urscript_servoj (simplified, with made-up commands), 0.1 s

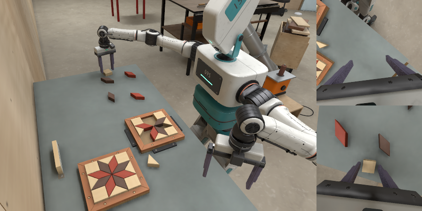R joints 92 58 -85 37 -95 95 -125, 504 -618 900, 0 -1 -100, 97 25 0, 67. L joints 154 85 -126 111 -75 114 -103, 330 440 1028, 0 0 -100, -77 64 0, 128. Torso joints 305. Base. Camera 725 740 1657, -32 -72 -62, -92 38 4
right: servoj([1.5993, 1.0092, -1.4831, 0.6530, -1.6568, 1.6511, -2.1834])
right: rq_move(121)
left: servoj([2.6799, 1.4849, -2.2032, 1.9394, -1.3103, 1.9845, -1.7900])
left: rq_move(0)
set_torso([0.305])
set_base([0.000, 0.000, 0.0000])

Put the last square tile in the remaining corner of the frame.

right: servoj([1.5798, 1.0107, -1.4815, 0.6534, -1.6507, 1.6333, -2.1834])
set_base([0.000, 0.000, -0.0003])
